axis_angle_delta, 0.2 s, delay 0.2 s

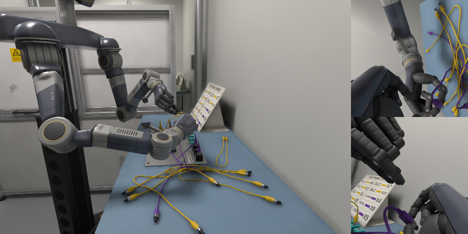R 555 -7 146, -3 86 -51, 46 47 76, 2, tips 17 34 106, 18 58 108, 7 45 63, -10 43 56, -22 42 51. L 509 -8 217, 82 -6 -56, 7 100 0, 13, tips 15 -27 124, 16 -67 125, 6 -43 74, -10 -40 66, -21 -39 60. Base. Camera 715 -768 405, -25 93 -26, 97 26 -1

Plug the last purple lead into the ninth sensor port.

right position: 0.0 0.5 0.5; rotation: 0.86 0.14 -0.48 5.4; gripper: 0.0; thumb: 0.1 0.6 -0.3; index: 0.1 -0.6 -0.3; middle: 0.0 0.0 0.1; ring: 0.0 0.0 0.0; little: 0.0 0.0 0.0
left position: 1.1 0.0 -1.5; rotation: -0.13 -0.83 -0.55 1.6; gripper: 1.3; index: 0.0 0.0 0.0; middle: 0.0 0.0 -0.1; ring: 0.0 0.0 0.0; little: 0.0 0.0 0.0
base: 0.0 0.0 0.0
